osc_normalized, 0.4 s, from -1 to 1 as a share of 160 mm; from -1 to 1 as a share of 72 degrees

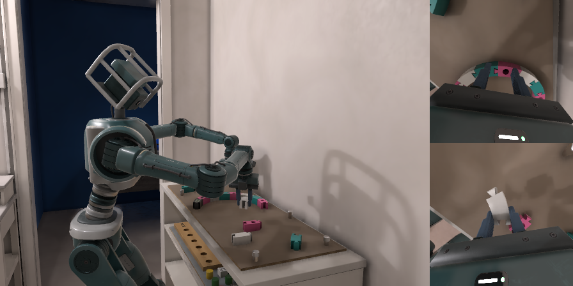R 501 -61 93, 8 21 -98, 92 -39 0, 32. L 515 273 80, 1 -1 -100, 93 -38 1, 44. Base. Camera 192 -1317 512, 15 98 -14, 99 -15 0

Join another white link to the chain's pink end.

[0.344, 0.438, -0.026, 0.001, -0.001, -0.005, 0.61, -0.411, 0.567, -0.020, 0.002, 0.000, -0.232, 0.20, 0.000, 0.000, 0.000]
